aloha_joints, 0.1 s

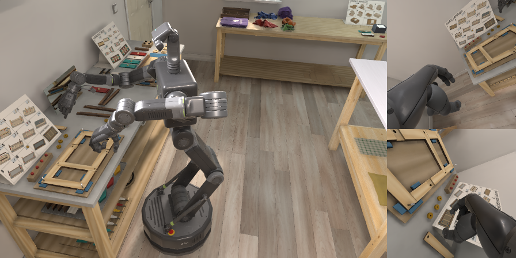R joints 52 35 -35 85 65 -72 -52, 591 -214 148, 38 -15 -91, 32 95 -2, 24, tips 15 20 124, 15 74 125, 6 43 75, -10 40 66, -21 40 59. L joints 27 128 -19 118 -49 49 172, 333 396 361, 0 -1 -100, -95 30 0, 46, tips 15 -16 124, 24 -77 125, 6 -77 125, -10 -40 66, -22 -39 60. Torso joints 384. Base. Camera 209 1283 1119, -19 -76 -62, -97 23 1
[0.474, 2.233, -0.327, 2.062, -0.861, 0.853, 3.003, 0.48, 0.015, -0.016, 0.124, 0.024, -0.077, 0.125, 0.006, -0.077, 0.125, -0.010, -0.040, 0.066, -0.022, -0.039, 0.060, 0.906, 0.618, -0.618, 1.482, 1.129, -1.253, -0.912, 0.25, 0.015, 0.020, 0.124, 0.015, 0.074, 0.125, 0.006, 0.043, 0.075, -0.010, 0.040, 0.066, -0.021, 0.040, 0.059, 0.384, 0.000, 0.000, 0.000]

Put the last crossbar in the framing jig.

[0.473, 2.233, -0.326, 2.062, -0.862, 0.853, 3.003, 0.48, 0.015, -0.016, 0.124, 0.024, -0.076, 0.125, 0.006, -0.077, 0.125, -0.010, -0.040, 0.066, -0.021, -0.039, 0.059, 0.793, 0.650, -0.604, 1.480, 1.030, -1.075, -0.930, 0.24, 0.015, 0.020, 0.124, 0.015, 0.073, 0.125, 0.006, 0.043, 0.075, -0.010, 0.040, 0.065, -0.021, 0.039, 0.059, 0.384, 0.000, 0.000, 0.000]
